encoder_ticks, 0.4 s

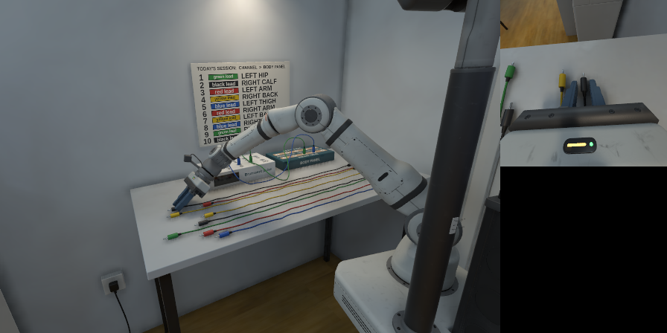R joints -47 44 78 63 46 82, 455 633 18, -18 74 -64, 97 23 0, 23. Torso joints 271. Base. Camera -399 573 427, 92 -22 -32, -24 -97 -4
1513,2544,2937,2764,2568,2980,23,271,0,0,2048

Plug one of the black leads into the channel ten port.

1511,2551,2933,2767,2565,2977,0,270,0,0,2048
